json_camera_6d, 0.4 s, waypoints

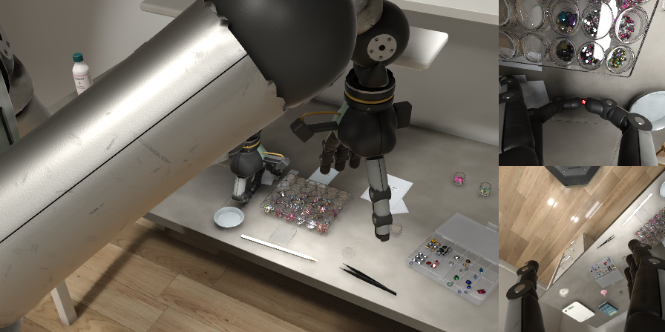R 151 36 800, 4 80 60, -24 -58 78, 126, tips 0 -75 145, 23 74 147, 0 74 147, -23 74 147. L 4 67 1333, 6 77 64, -47 59 -66, 3, tips 0 13 128, 23 -94 136, 0 -8 130, -23 -94 136. Camera 860, -4 -80 -60
{"right": {"position": [0.151, 0.036, 0.800], "rotation": [-0.969, 0.179, -0.171, -0.244, -0.576, 0.780], "gripper": 0.126, "thumb": [0.000, -0.075, 0.145], "index": [0.023, 0.074, 0.147], "middle": [0.000, 0.074, 0.147], "ring": [-0.023, 0.074, 0.147]}, "left": {"position": [0.004, 0.067, 1.333], "rotation": [0.880, 0.258, -0.399, -0.471, 0.587, -0.658], "gripper": 0.003, "thumb": [0.000, 0.013, 0.128], "index": [0.023, -0.094, 0.136], "middle": [0.000, -0.008, 0.130], "ring": [-0.023, -0.094, 0.136]}}

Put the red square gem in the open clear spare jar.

{"right": {"position": [0.151, 0.036, 0.801], "rotation": [-0.969, 0.180, -0.170, -0.244, -0.577, 0.780], "gripper": 0.126, "thumb": [0.000, -0.075, 0.145], "index": [0.023, 0.074, 0.147], "middle": [0.000, 0.074, 0.147], "ring": [-0.023, 0.074, 0.147]}, "left": {"position": [0.003, 0.063, 1.328], "rotation": [0.879, 0.260, -0.398, -0.473, 0.575, -0.668], "gripper": 0.000, "thumb": [0.000, 0.011, 0.127], "index": [0.023, -0.093, 0.137], "middle": [0.000, -0.004, 0.128], "ring": [-0.023, -0.089, 0.140]}}
